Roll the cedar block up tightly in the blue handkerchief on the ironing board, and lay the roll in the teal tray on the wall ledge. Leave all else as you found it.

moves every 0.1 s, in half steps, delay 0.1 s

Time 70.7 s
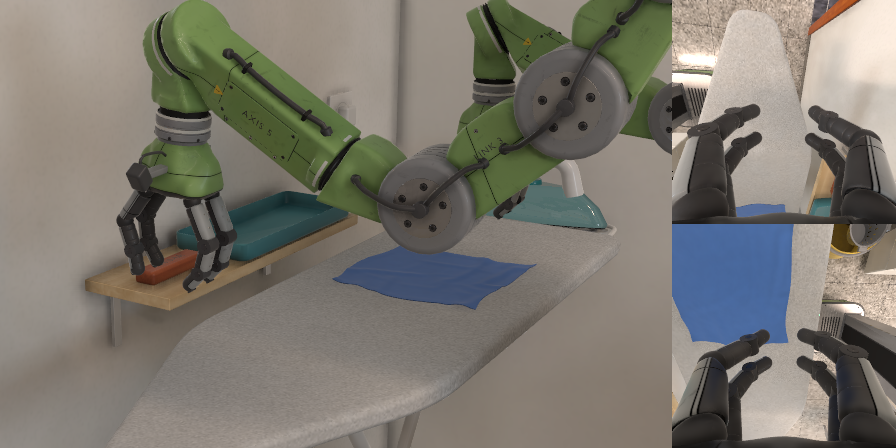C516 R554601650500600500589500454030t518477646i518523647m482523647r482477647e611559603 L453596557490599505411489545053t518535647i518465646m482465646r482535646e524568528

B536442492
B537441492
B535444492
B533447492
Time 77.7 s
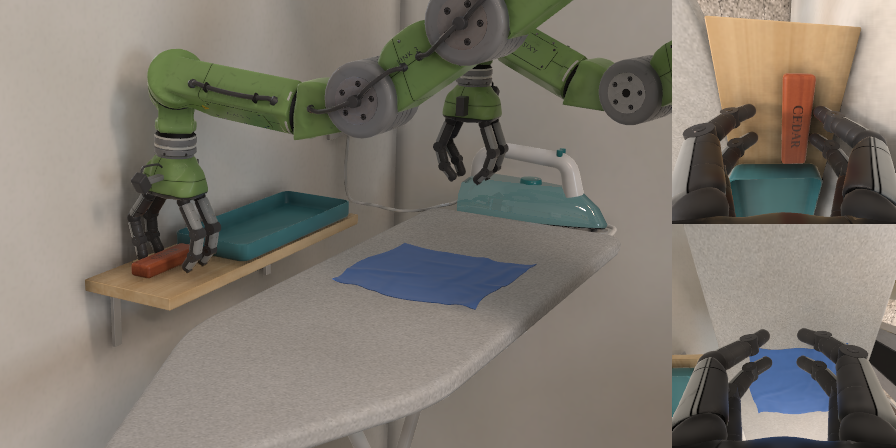C516 R555605711500600500586500450030t518477646i518523647m482523647r482477647e611562661 L440621640495600502413495549060t518540647i518464647m482464647r482536647e511555601

Lt500489500i500512500m500512500r500488500
Lt500488500i500511500m500511500r500489500
Lt500488500i500505500m500505500r500495500
Lt500495500
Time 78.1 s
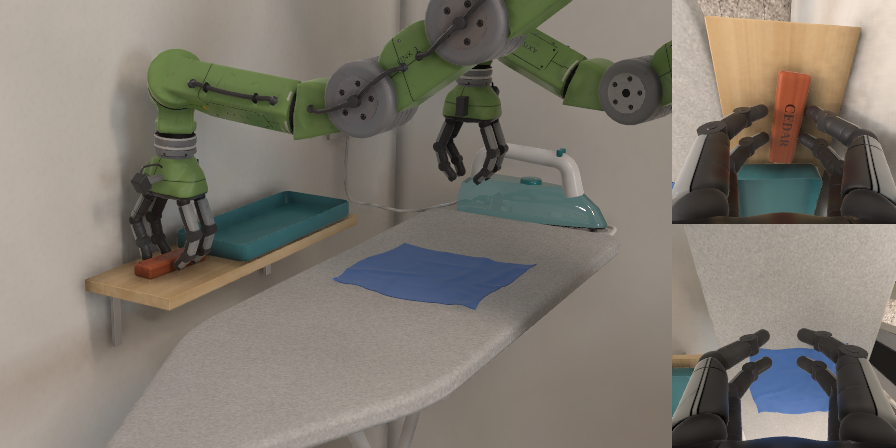C516 R555605711500600500586500450030t518477646i518523647m482523647r482477647e611562661 L440621640495600502413495549035t518529647i518477647m482476647r482524647e511555601

Lt500495498i500508497m500511496r500490496
Lt500490496i500519493m500521492r500480493
Lt500486494i500525489m500527488r500474489
Li500522491m500526490r500475490
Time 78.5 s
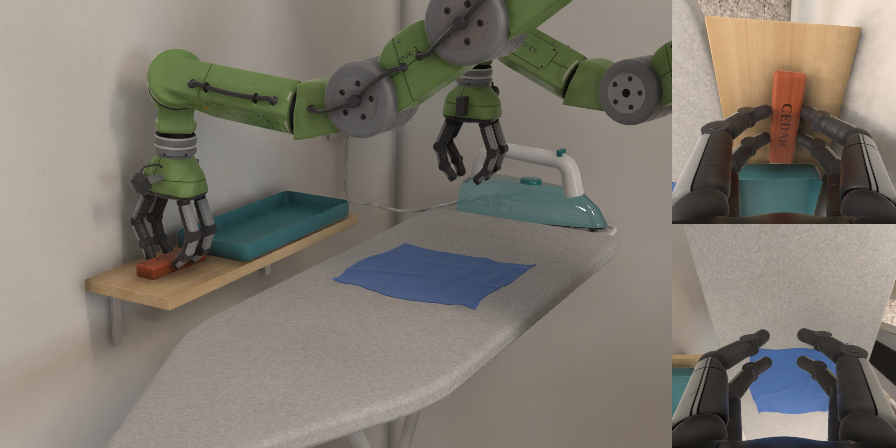C516 R555605711500600500586500450030t518477646i518523647m482523647r482477647e611562661 L440621640495600502413495549029t518525646i518480646m482478646r482522646e511555601

Lm500524490
Lm500524491
hold
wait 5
L509474496
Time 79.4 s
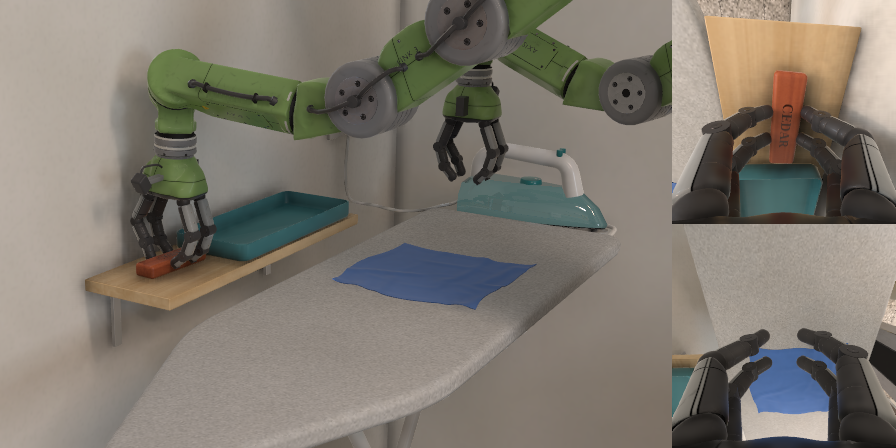C516 R555605711500600500586500450030t518477646i518523647m482523647r482477647e611562661 L440621640495600502413495549029t518525646i518481645m482478646r482522646e511555601

L521452495
L549448500
L577456505499500498500
L598474512
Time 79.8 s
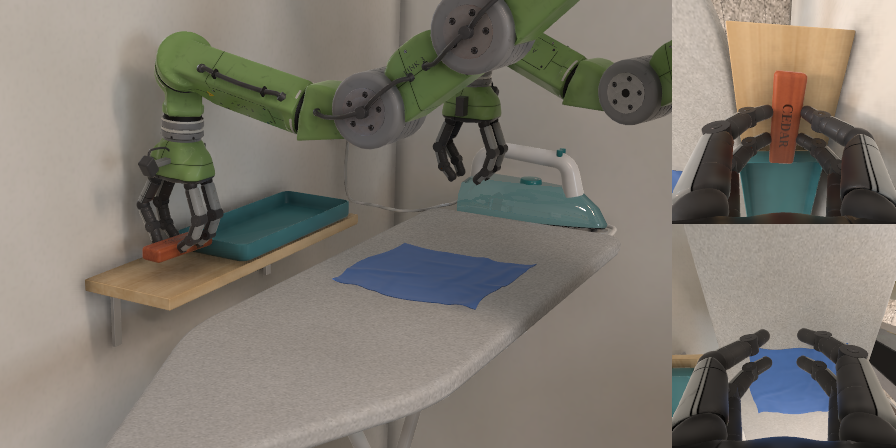C516 R555605711500600500586500450030t518477646i518523647m482523647r482477647e611562661 L446612640494600502413494549029t518525646i518481645m482478646r482522646e518563599

L607490518498498497500
L610500521
L608500522499498496500
L608502525
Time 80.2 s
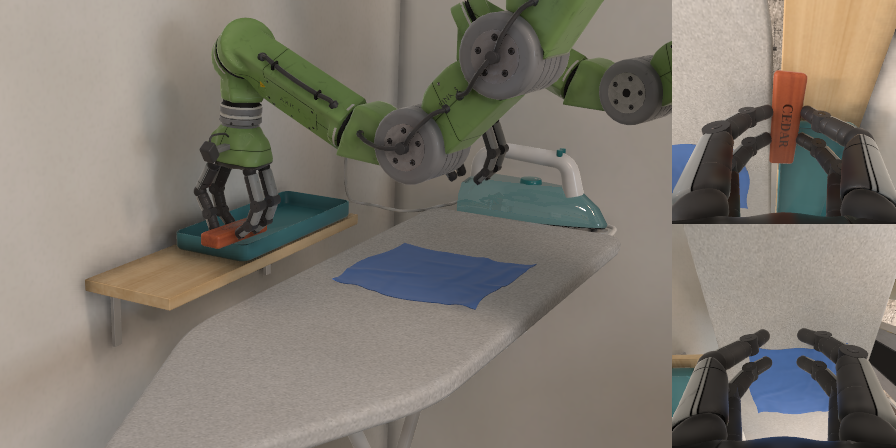C516 R555605711500600500586500450030t518477646i518523647m482523647r482477647e611562661 L468610644495600502412495548029t518525646i518481645m482478646r482522646e532573598

L609506527499500496500
L607510531498500497500
L606512536498498497500
L605514542499498496500
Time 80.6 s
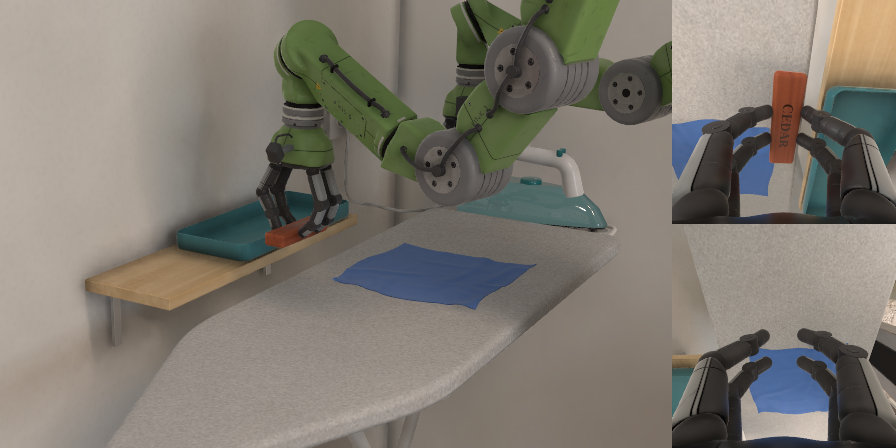C516 R555605711500600500586500450030t518477646i518523647m482523647r482477647e611562661 L490612650496600501412496547029t518525646i518481645m482478646r482522646e544578597

L601516544
L596520547499500496500
L595520549498498497500
L595520549
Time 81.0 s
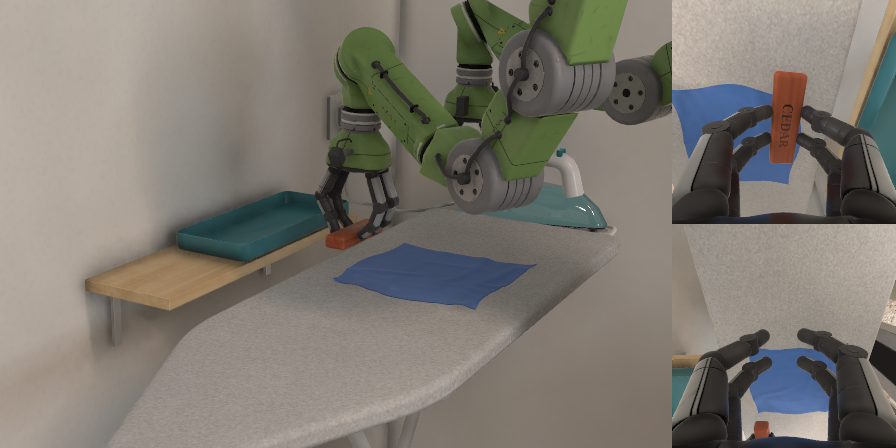C516 R555605711500600500586500450030t518477646i518523647m482523647r482477647e611562661 L512616660498600500411498546029t518525646i518481645m482478646r482522646e552580599

L592522548500498497500
L584528544
L570536534500500497500
L543544519
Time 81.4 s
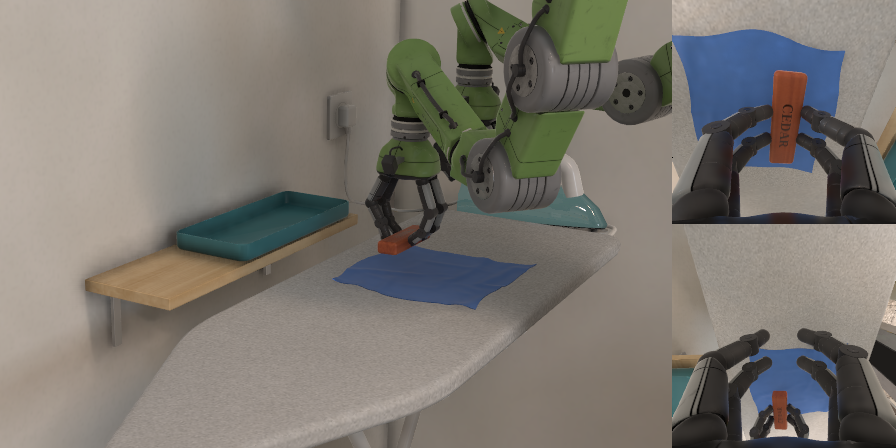C516 R555605711500600500586500450030t518477646i518523647m482523647r482477647e611562661 L530621670499600499411499545029t518525646i518481645m482478646r482522646e557580601

L515544504
L500536497
L498524497
L500512497
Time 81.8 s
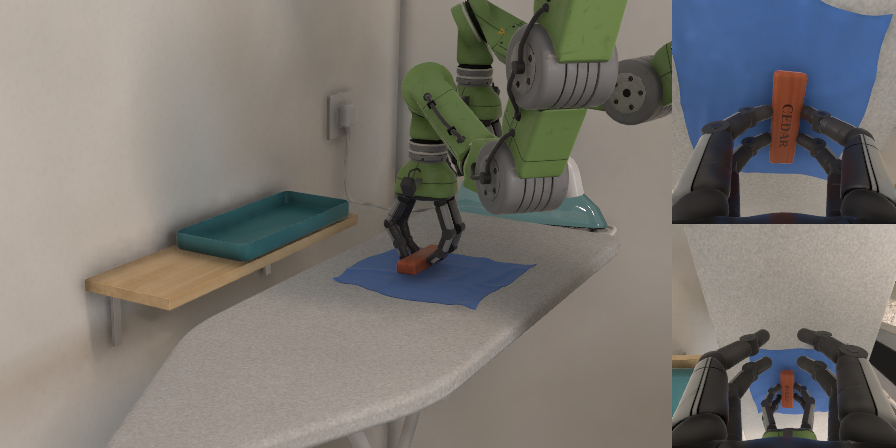C516 R555605711500600500586500450030t518477646i518523647m482523647r482477647e611562661 L534630672500600499411500545029t518525646i518481645m482478646r482522646e558581600

L500504497
hold
hold
hold
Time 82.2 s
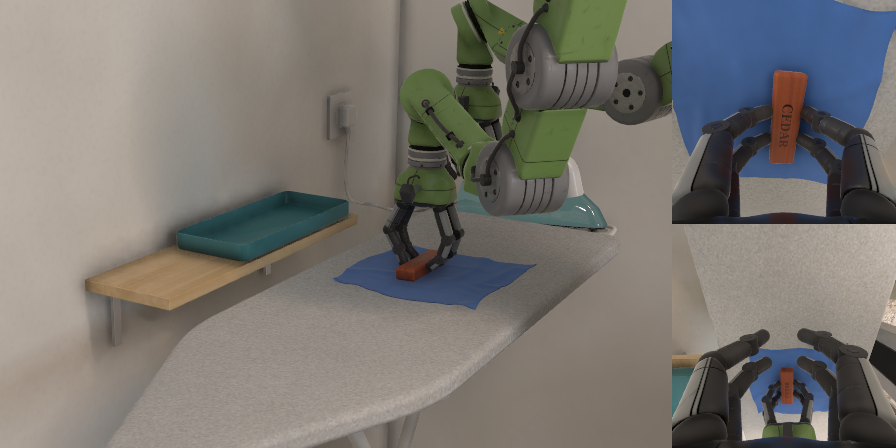C516 R555605711500600500586500450030t518477646i518523647m482523647r482477647e611562661 L534631672500600499411500545029t518525646i518481645m482478646r482522646e558581600

hold
L500502497
L500504497
L500504497
L500504497
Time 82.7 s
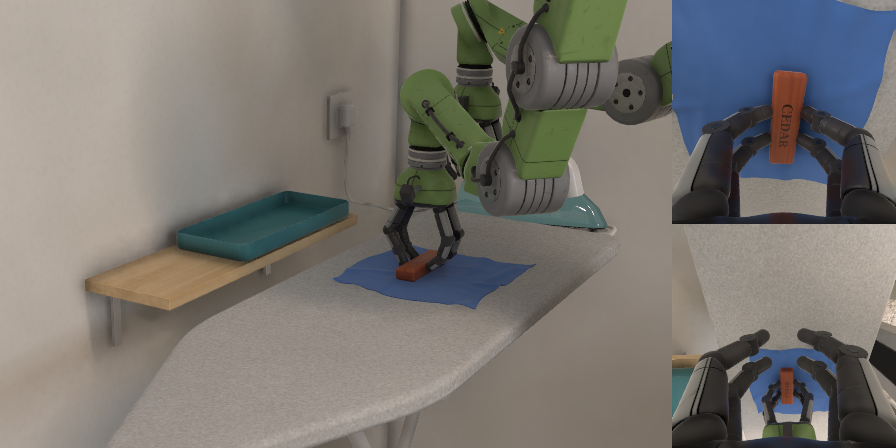C516 R555605711500600500586500450030t518477646i518523647m482523647r482477647e611562661 L534631672500600500411500545028t518525645i518481645m482478646r482522646e558581600

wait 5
R500498497
hold
hold
Lt500489497i500517494m500521492r500479492
Lt500495499i500508498m500509498r500491498
Lt500501500i500500501m500500501r500500501
Lt500501500i500499500m500499500r500501500
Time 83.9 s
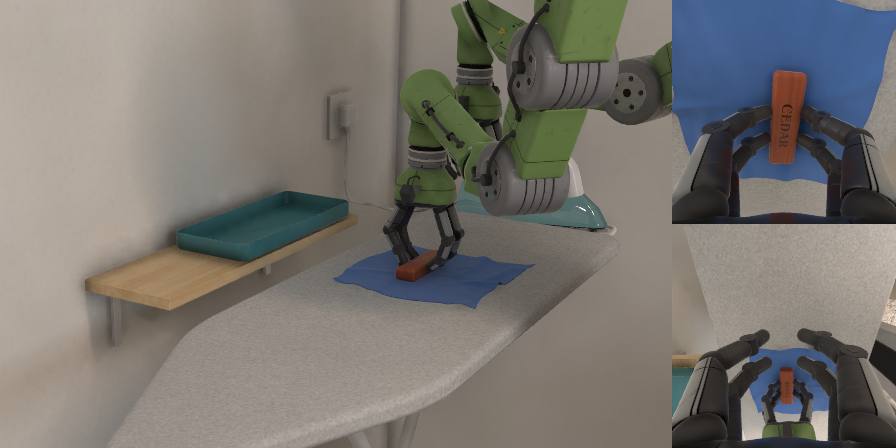C516 R555605711500600500586500450030t518477646i518523647m482523647r482477647e611562661 L534631672500600500411500545030t518525646i518479646m482477646r482523646e558581600

Lt500502500i500499500m500499500r500502500
Lt500502500i500498499m500498499r500502499
Lt500503500i500498500m500498500r500503500
Li500498500r500502500
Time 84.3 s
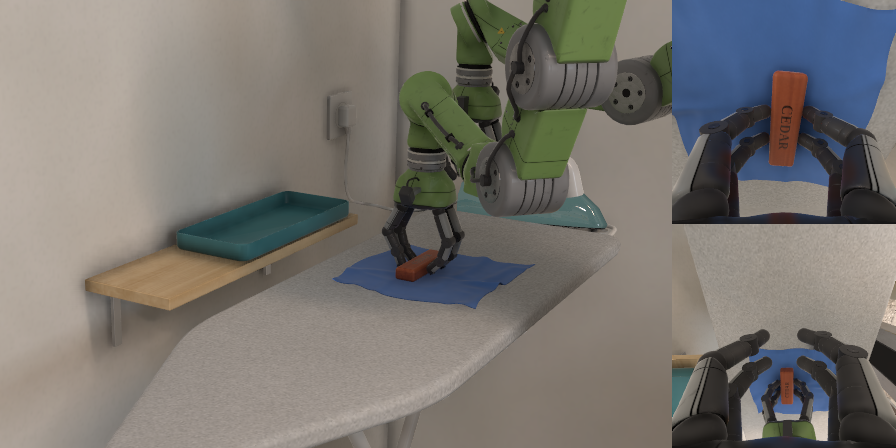C516 R555605711500600500586500450030t518477646i518523647m482523647r482477647e611562661 L533632672500600499411500545036t518529646i518477646m482474646r482526646e558581600

Lt500501500i500496500m500496500r500503500
Li500494500r500503500
hold
Lm500498500r500502500
Lt500500501i500498501
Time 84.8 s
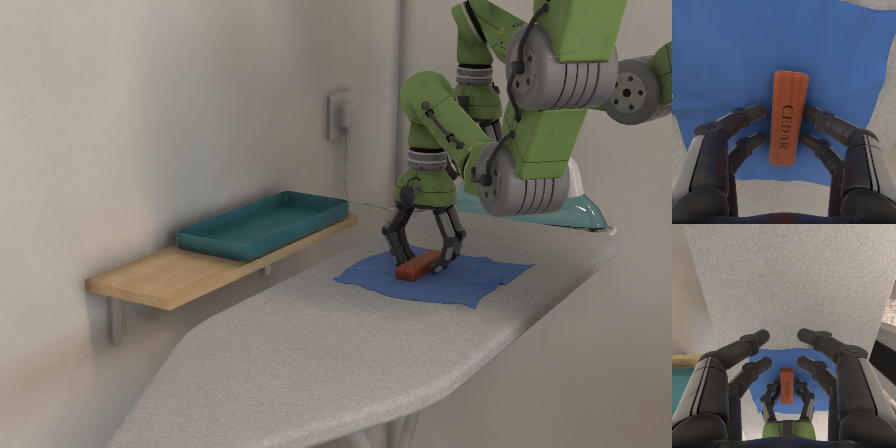C516 R555605711500600500586500450030t518477646i518523647m482523647r482477647e611562661 L533632672500600499411500545042t518529646i518471646m482471646r482529646e558581600

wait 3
R500500497 L500498497
R489512498 L499484496
R474528498 L498464494
R459544494 L482454491
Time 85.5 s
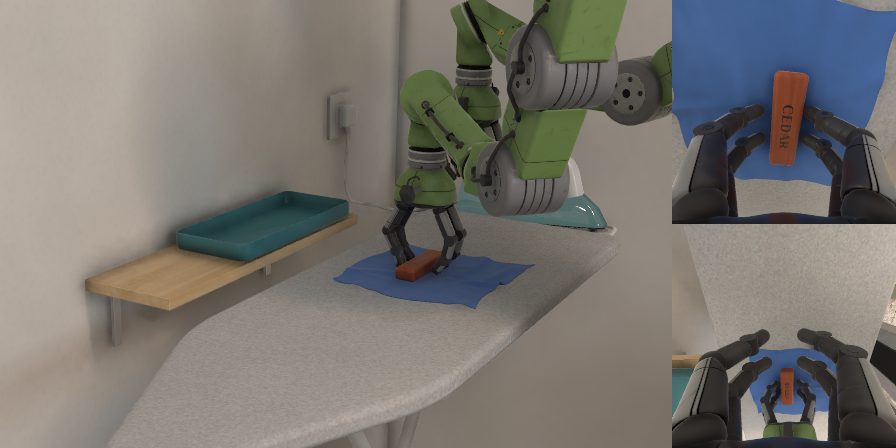C516 R553607711500600500586500450030t518477646i518523647m482523647r482477647e609563662 L533630672500600500411500545043t518529647i518470647m482470646r482530646e558581600

R448554488 L464456486500502500500
R440554476 L444478483499504498500
R437548466500500503500 L431504482500506500500
R440542459 L426516481500506500500
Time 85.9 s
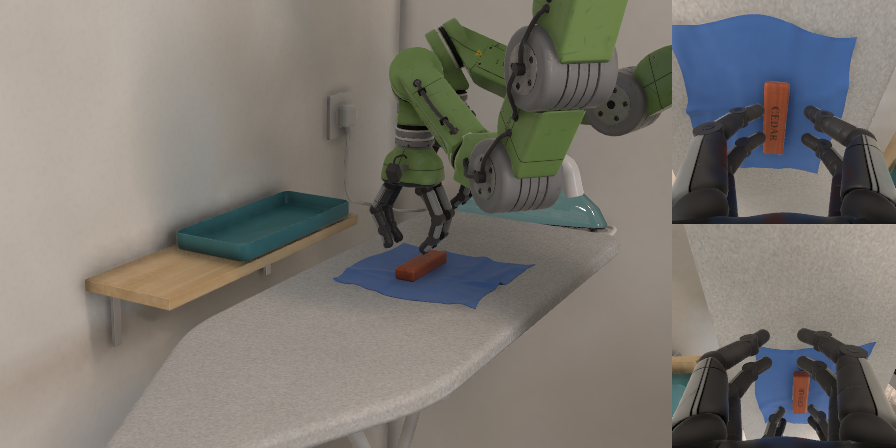C516 R542618708501600500586499450030t518477646i518523647m482523647r482477647e603568665 L524623669500600500412500547043t518529647i518470647m482470646r482530646e554580601

R444538454 L427518480500506500500
R451532458 L439514482
R463524467 L451510485501502502500
R479512480 L472506491501502502500
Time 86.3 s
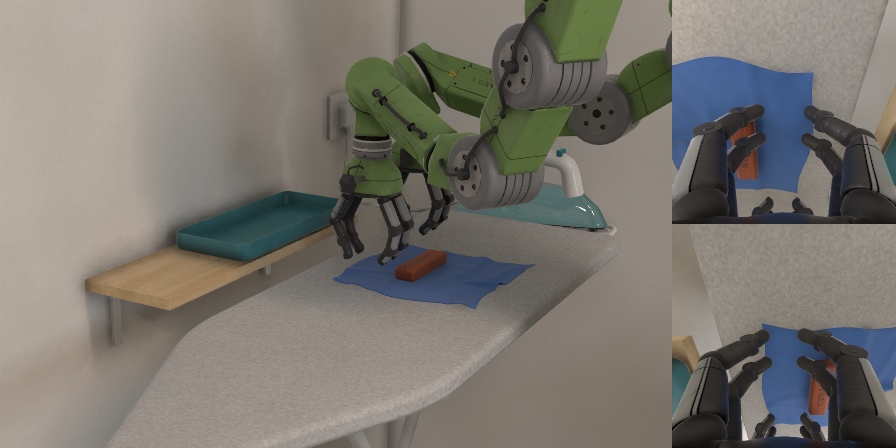C516 R530626700500600500586499450030t518477646i518523647m482523647r482477647e598570664 L510627666501600500413501550043t518529647i518470647m482470646r482530646e549579601

R493504490
hold
hold
hold
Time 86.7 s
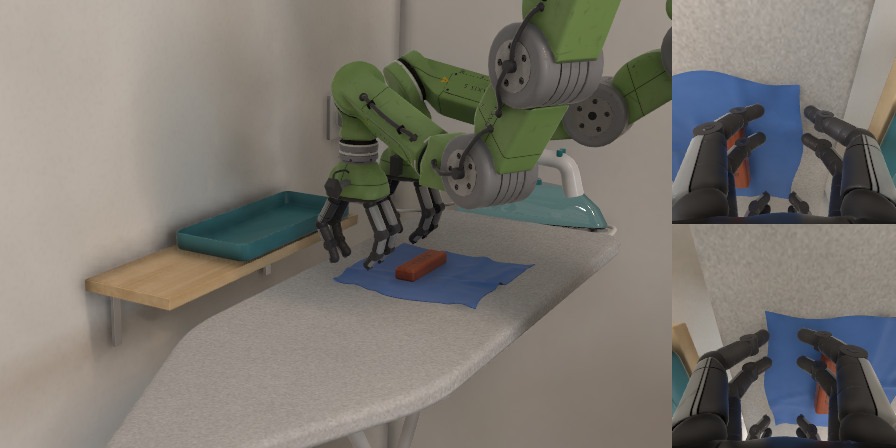C516 R528628699500600500586500450030t518477646i518523647m482523647r482477647e598570664 L507628665500600500414500551043t518529647i518470647m482470646r482530646e548579601

R502498499
hold
L499500498
hold
hold
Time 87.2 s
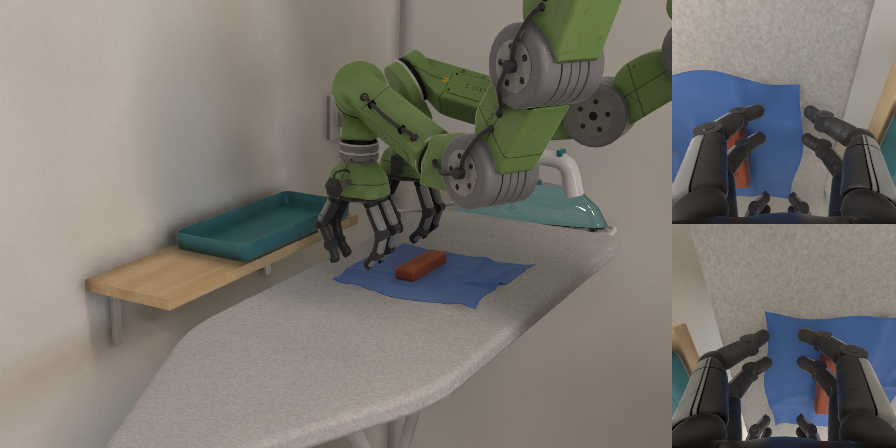C516 R529628699500600499586500450030t518477646i518523647m482523647r482477647e598570664 L507628665500600500414500551043t518529647i518470647m482470646r482530646e548578601

R502504499 L500504497t500498500i500502500m500501501r500499501
R500510500 L500508497t500495500i500506500m500504501r500496501
R500512500502502499500 L499510498t500495500m500505500
R500512500 L500510500t500495500i500505500m500506500r500494500
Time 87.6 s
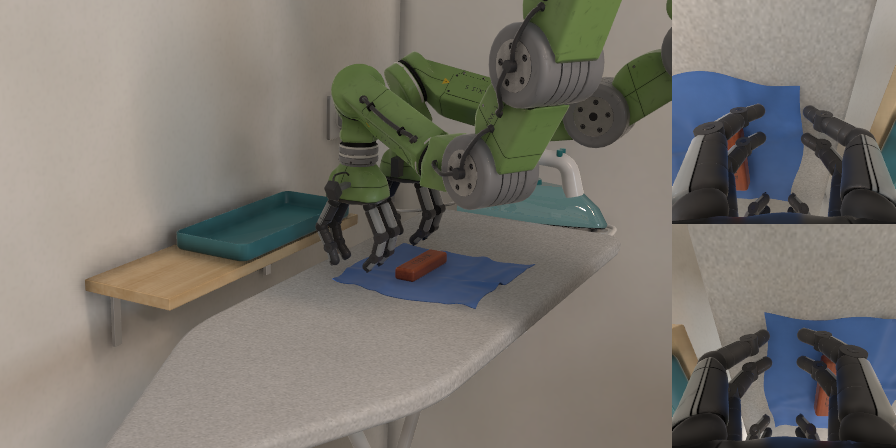C516 R528629699500600500586500450030t518477646i518523647m482523647r482477647e597571664 L507629665500600500414500551037t518526647i518473647m482472647r482528647e548579601

R502512499 L502510499t500497499i500505498m500506498r500494498
R502510499 L502510499t500491497i500513496m500513496r500487496
R502510499 L500510497t500499500i500501500m500501500r500499500
R502508499 L500508497t500502501
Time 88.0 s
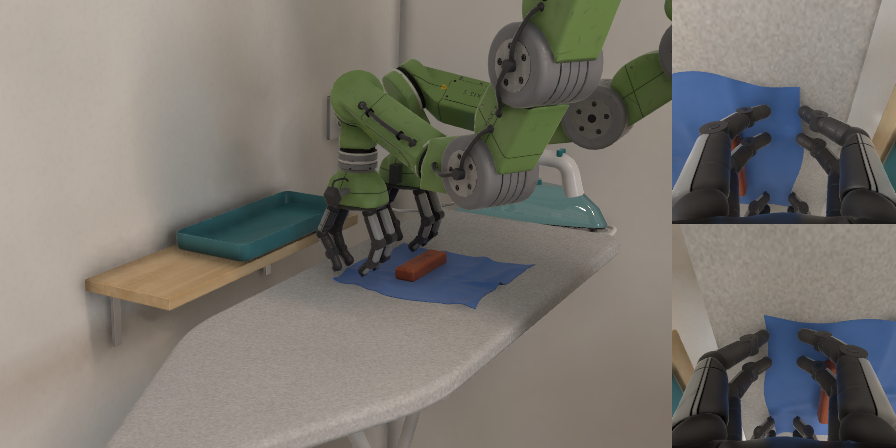C516 R528632699500600500586500449030t518477646i518523647m482523647r482477647e597571664 L507632665500600500414500551021t518519645i518482645m482482645r482519645e548579601

R500504497 Li500494502
R500500497
hold
hold
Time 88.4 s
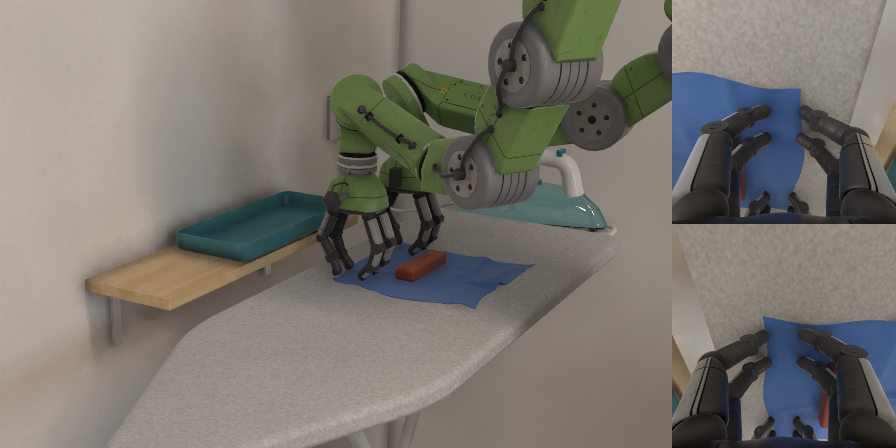C516 R528633699500600500586500449030t518477646i518523647m482523647r482477647e597572664 L507633665500600500414500551030t518523647i518477646m482478647r482523647e548579601

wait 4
R503500498 L502502499
R503502498 L502504499
R500502497
hold
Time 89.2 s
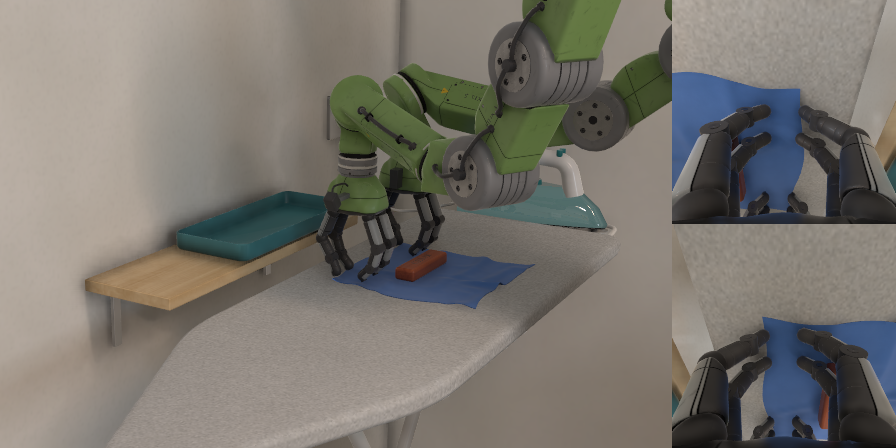C516 R528633699500600500586500449030t518477646i518523647m482523647r482477647e597572664 L507633665500600500414500551030t518523647i518477646m482477647r482522646e548579601

L502502499498500501500
Lr500501500
hold
Rt500502500i500497500m500497500r500503500 Lt500497500i500502500m500502500r500498500
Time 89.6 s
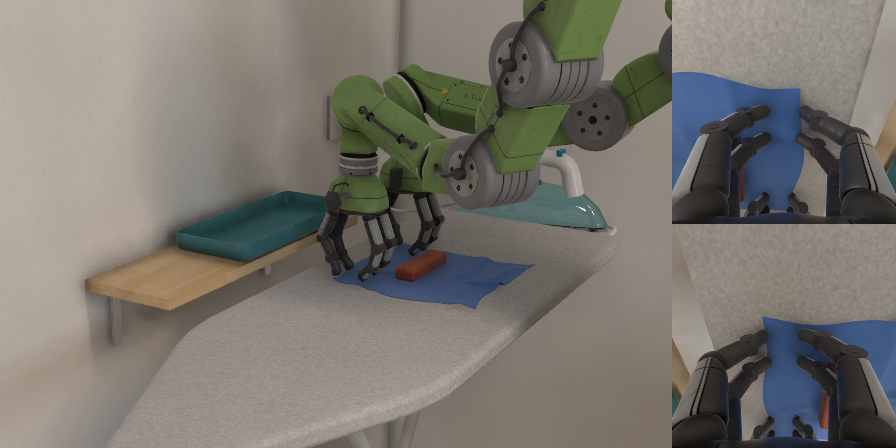C516 R528633699500600500586500449030t518477646i518523647m482523647r482477647e597572664 L507633665500600500414500551030t518523647i518477646m482477646r482522646e548579601

R503502498t500505500i500495500m500495500r500505500 L502504496t500495500i500505500m500505500r500496500
R503504498m500495500 L504504495t500495500
R505504497t500504500i500495500m500495500r500505500 L507504495500500500500t500495500i500505500r500496500
R507504495t500504500i500495500m500494500r500505500 L507504495t500495500i500505500m500505500r500496500
R507504495t500504500i500495500r500505500 L507504495t500495500i500505500m500505500r500496500
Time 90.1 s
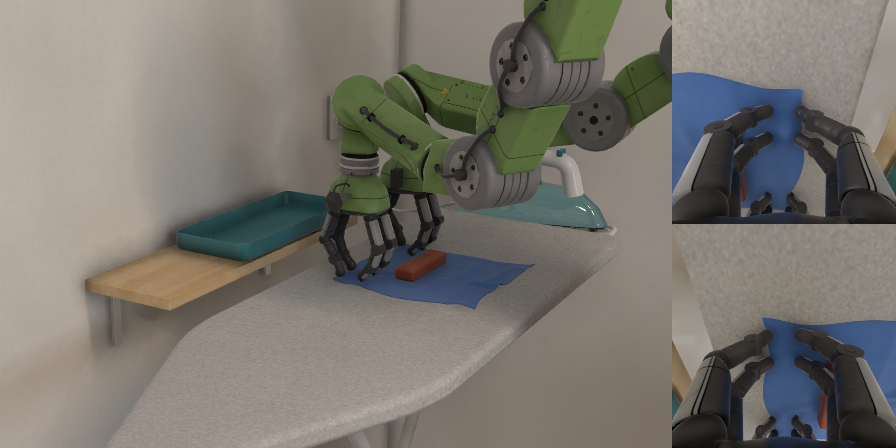C516 R529633698500600500586500449020t518482646i518518647m482519647r482481647e598572664 L508633665500600500414500551019t518517647i518482646m482481646r482519646e549579600

R508504494t500504500i500495500m500494500r500505500 L505504494t500495500i500505500m500505500r500496500
R508504494t500504500i500495500m500494500r500506500 L507504493t500495500i500505500m500505500r500496500
R508504494t500504500i500495500m500494500r500506500 L507504493t500495500i500505500m500505500r500496500
R508504494t500504500i500495500m500494500r500506500 L508504494t500495500i500505500m500505500r500495500
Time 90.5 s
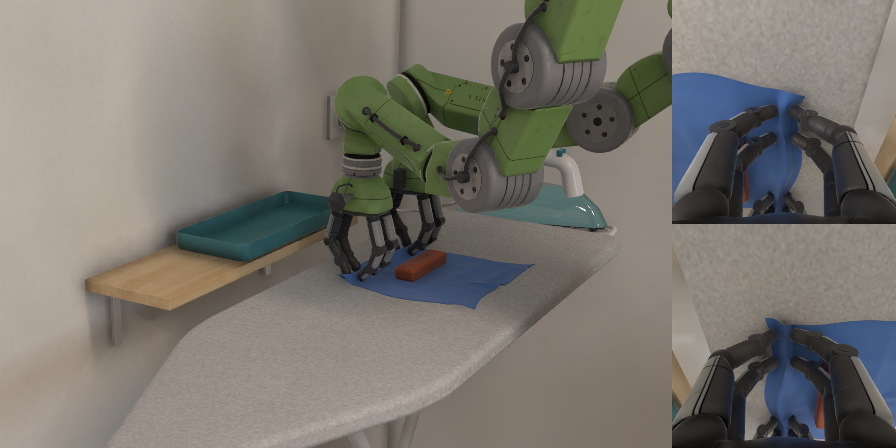C516 R530633698500600500586500449010t518487646i518513647m482513647r482485647e599572663 L509633664500600500414500551008t518511647i518487647m482486646r482516646e550580599

R508506494t500504501i500495500m500494500r500506500 L508504494t500495500i500505500m500505500
R508506494t500504501i500495500m500494500r500506500 L507504493t500495500i500505500m500505500r500495500
R509506496t500505500i500495500m500493500r500506500 L507504493t500495500i500505500m500505500r500495500
Rt500506499i500494499m500493499r500507499 Lt500498500i500506500m500505500r500495500
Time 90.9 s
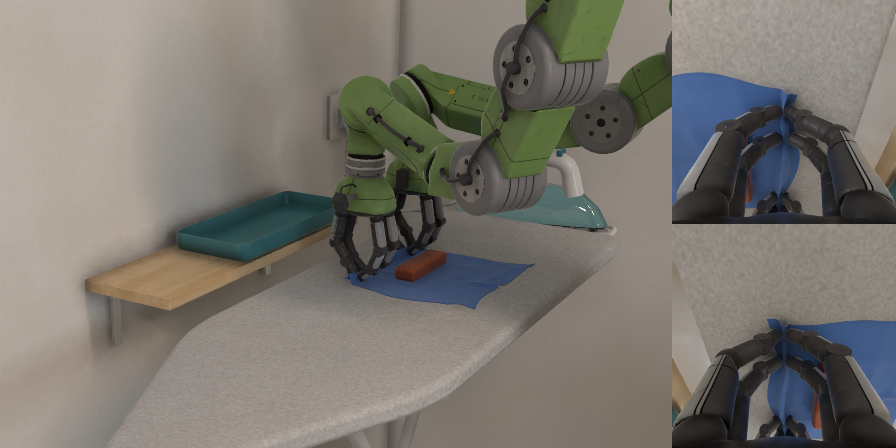C516 R531633697499600500586501449001t518491647i518508647m482508647r482491647e600573663 L510633664499600500414499551000t518507647i518491647m482491647r482512647e551580598

R507504495t500507499i500494499m500493499r500507499 L507502495t500499499i500506499m500505500r500495500
R510490493t500503499i500493499m500497499r500503499 L511488492i500502499m500505500r500495500
R516474491t500513494i500483492m500482491r500518491 L516470489m500506500r500494500
R524462486t500524486i500468480m500467479r500533480 L527456483r500493499
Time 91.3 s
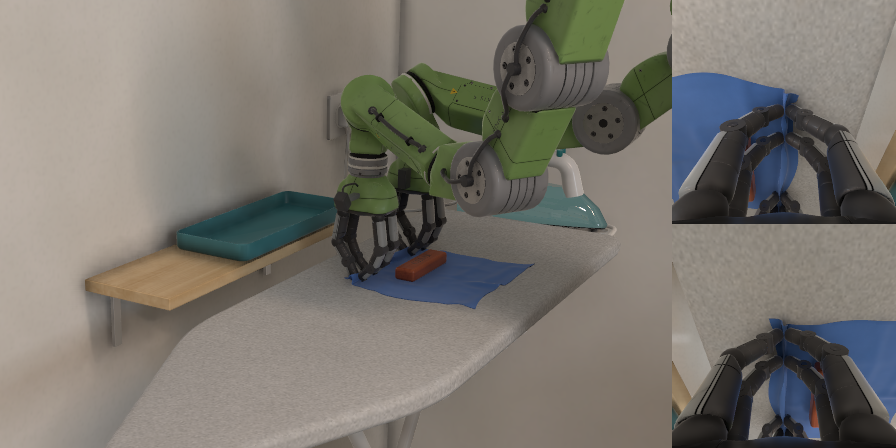C516 R532631697500600500586500449000t518492649i518508648m482507649r482491648e602572662 L511631663500600499414500551000t518509648i518492648m482494648r482510648e552581597

R534460479t500532479i500459469m500458468r500542469 L541456474m500506498r500491498
R544472472i500459470m500458469r500542470 L553470468t500493497i500509496m500512494r500488494
R548486471t500531480 L555490467t500483491i500524487m500527484r500473485
R543504475 L547510472t500474484i500536476m500539472r500461473
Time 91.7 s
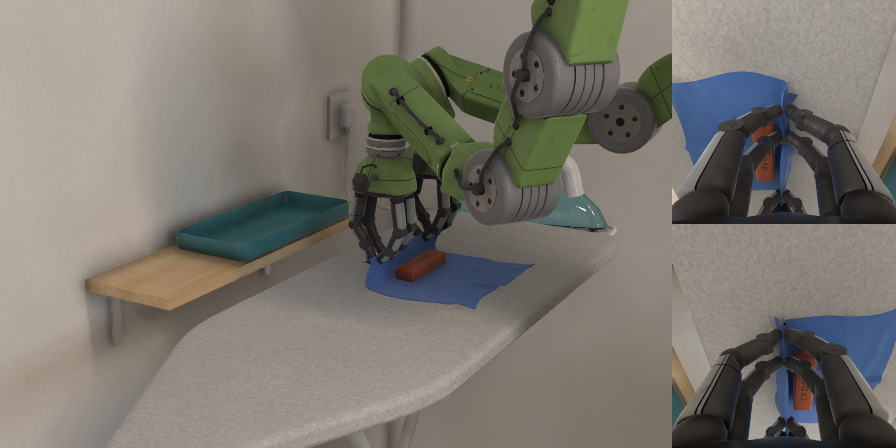C516 R540625692500600500586501449000t518493648i518507647m482506648r482492648e610572657 L520624657499600500414499551000t518508647i518492647m482494649r482509649e557583591

R531516481 L532522480t500471482i500539472m500542468r500458469
R515514490 L516518489
R505506497 Lr500458470
hold
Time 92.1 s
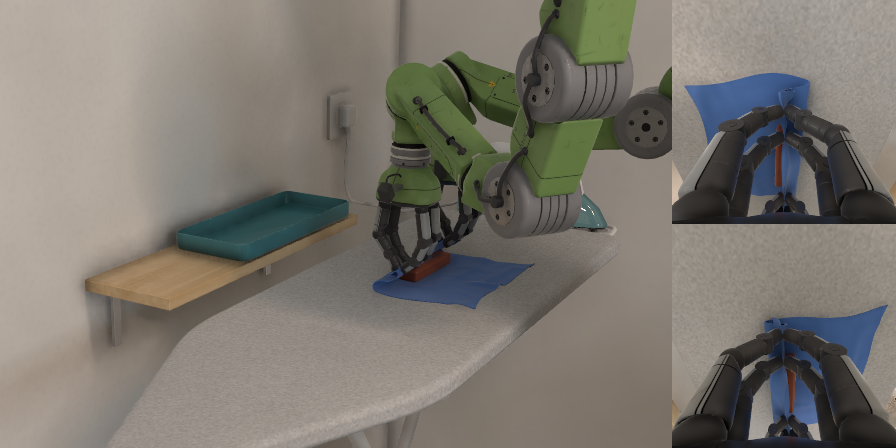C516 R545627689500600500586500449000t518493648i518507647m482506648r482492648e614573656 L526627654499600500414500551000t519507647i518493646m482495648r482509648e559585588

hold
L502500496m500541470
hold
hold
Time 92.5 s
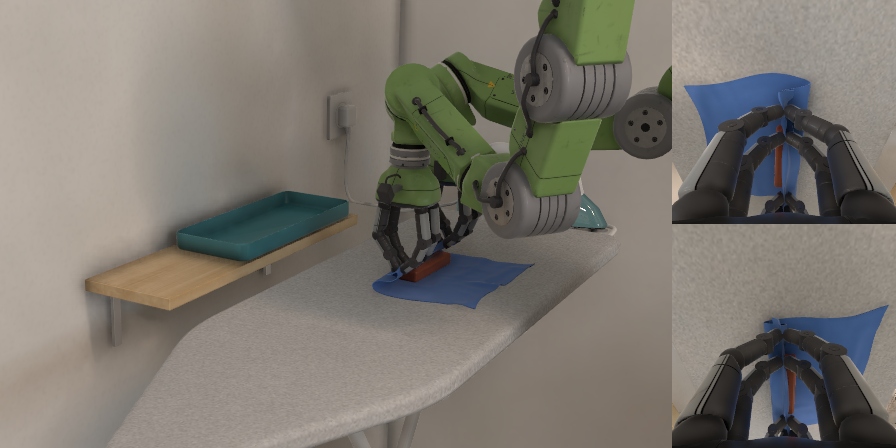C516 R545627689500600500586500449000t518493648i518507647m482506648r482492648e614573655 L526627654500600500414500551000t519507647i518493646m482495647r482509648e559585588

hold
Rt500528482i500463474m500462473r500538474 Lt500475484i500536476m500537473r500461472
Rt500513491i500480487m500480487r500521487 Lt500489492i500519488m500519487r500478486
Rt500493497i500505497m500506497r500497497 Lt500508498i500495498m500494497r500502496
Rt500485499i500516499m500517499r500486499 Lt500516500i500484500m500482499r500513498
Rt500484500i500519500m500519500r500483500 Lt499517501i500482501m500480500r500515499
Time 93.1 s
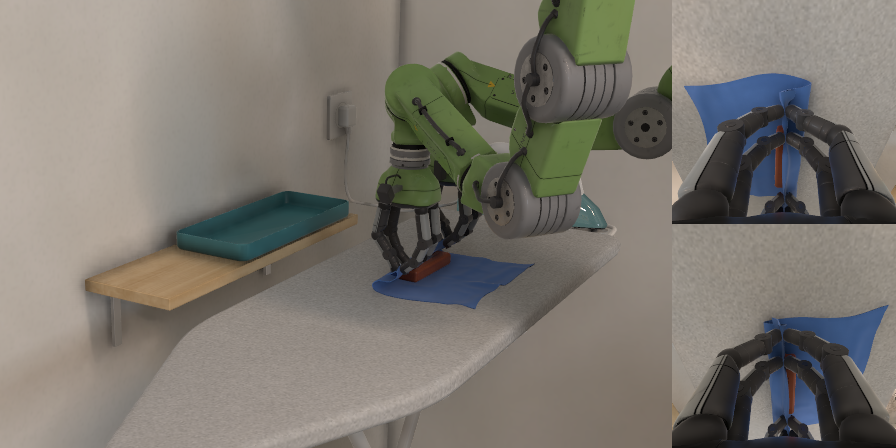C516 R545627689500600500586500449001t518490645i518507645m482508646r482491646e614573656 L526627654500600500414500551001t519510645i518492644m482493645r482510646e559585588

Ri500516502m500516501 Lm500483502r500514501
Rt500496501i500506501m500506501r500494501 Lt500503501i500494501m500493501r500506501
Rr500499500 Lm500499501
Rt500501500m500499500r500501500 Li500501500
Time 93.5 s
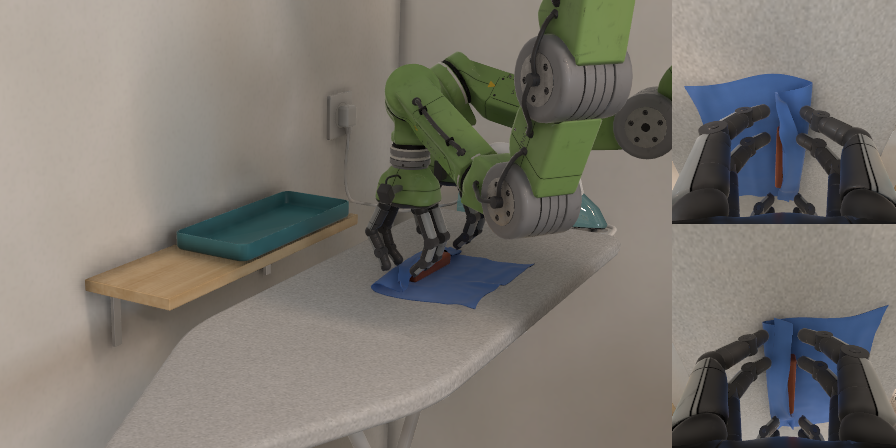C516 R545627689500600500586500449032t518476647i518524647m482524647r482476647e614573656 L526627654500600500414500551032t519524647i518476647m482476647r482524647e559585588

Lt500499500r500499500
Lm500501500
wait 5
R500500493497500502500 L503500500502500499500
R495500486493500505500 L505500504508500497500
R493500480490500507500 L509500506513500494500
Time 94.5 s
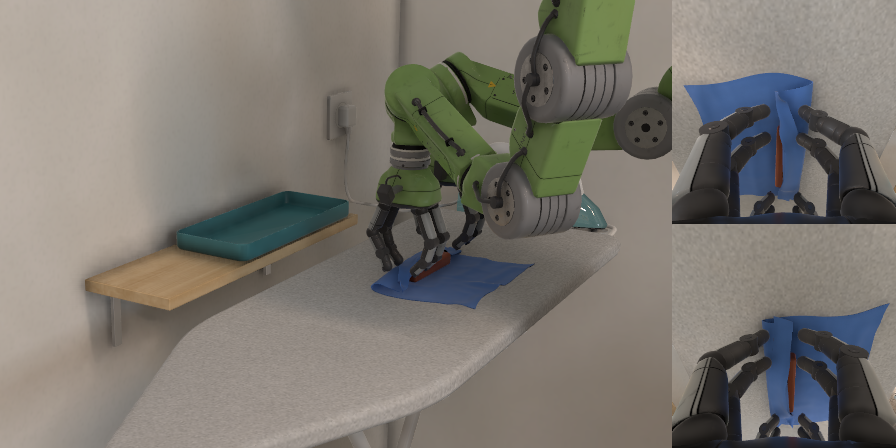C516 R545627688499600498586500449031t518477646i518523647m482523647r482477647e614573655 L526627655501600502414500551030t518523647i518477646m482477647r482523647e560585587

R494500475486500508500 L515502504514500492500
R503502473487500506500 L522502500511500492500
R521502473493500505500 L528500491508500494500
R533502474 L533500484
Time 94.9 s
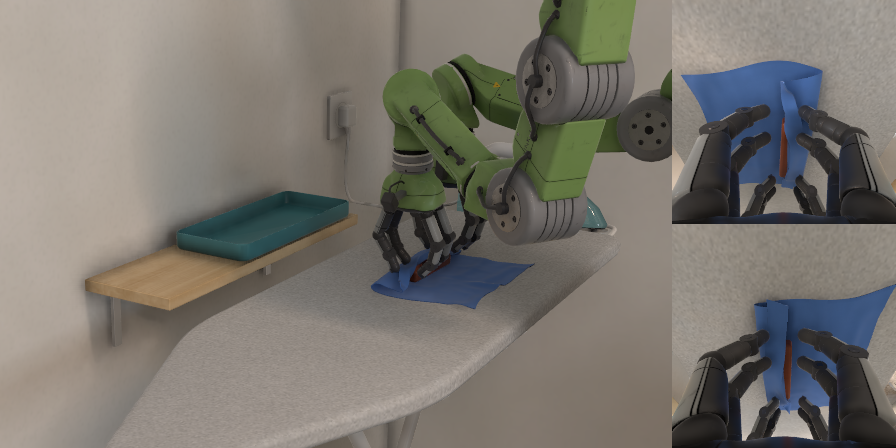C516 R545627682494599490586500449031t518477646i518523647m482523647r482477647e618574654 L530628655506599510414500551030t518523647i518477646m482477647r482523647e561586583

R541500474498500501500 L537502479
R543504475 L537506476
R546514475502500499500 L537512476498500501500
R553514478505500497500 L539512473495500503500
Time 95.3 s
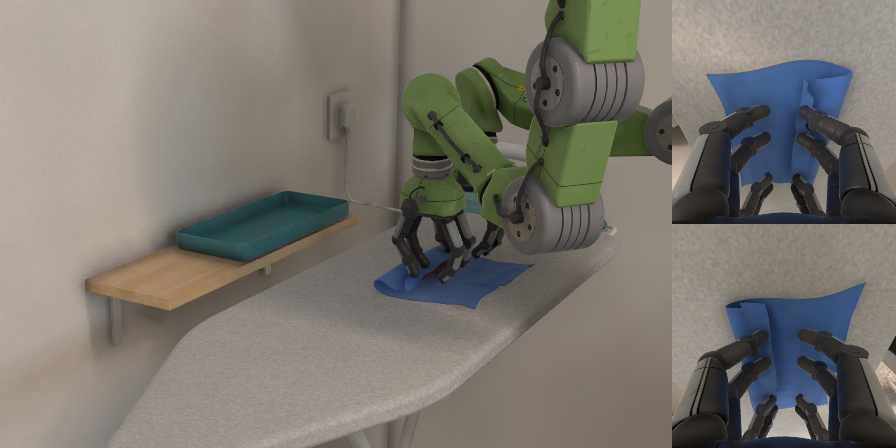C516 R554629677494599490586500449031t518477646i518523647m482523647r482477647e627574649 L538629651505599510414500551030t518523647i518477646m482477647r482523647e565587577

R563504483510500493500 L541504461489500505500
R567494488513500491500 L542494459487500506500
R558492489511500492500 L536492465487500506500
R540494491508500494500 L524494476491500504500
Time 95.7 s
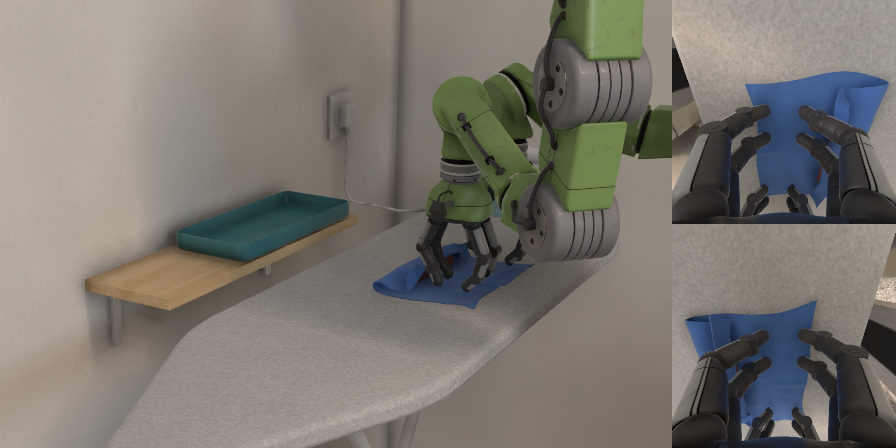C516 R567629675499600498586500449031t518477646i518523647m482523647r482477647e638572645 L546629643500600502414499551030t518523647i518477646m482477647r482523647e568587571

R518498497
L502500499498500501500
hold
hold
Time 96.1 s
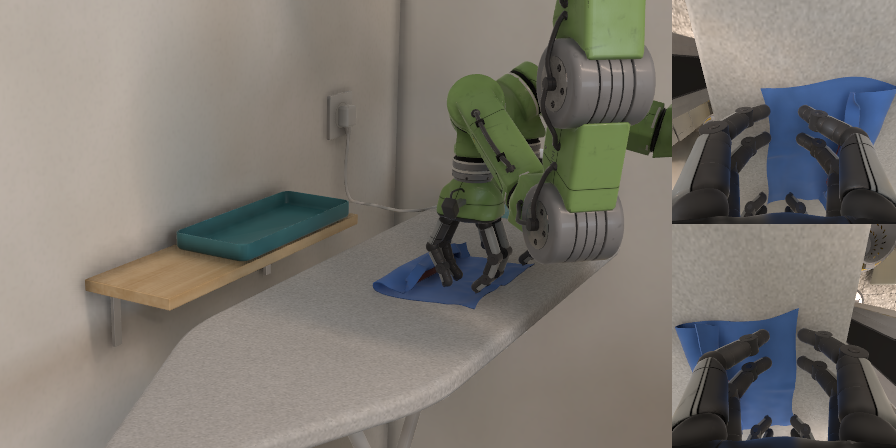C516 R570628675500600500586500449031t518477646i518523647m482523647r482477647e640571644 L547629642499600500414499550030t518523647i518477646m482477647r482523647e568587571

hold
R481484497 L486484505502500499500
R456468496498498501500 L470468513504502495500
R436464503495498503500 L460464533505502497500
